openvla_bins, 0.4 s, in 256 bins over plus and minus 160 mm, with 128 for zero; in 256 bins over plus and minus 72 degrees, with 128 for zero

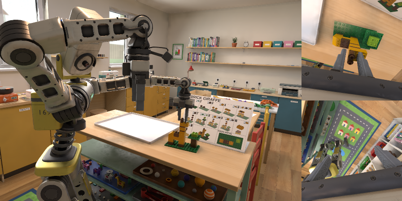R -40 3 602, -4 98 21, 18 21 -96, 110. L 184 106 1165, -4 98 21, 90 13 -42, 29. Base. Camera 514, 4 -98 -21

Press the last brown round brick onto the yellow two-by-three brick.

128 128 128 128 128 128 255 117 89 119 128 128 128 111 128 128 128
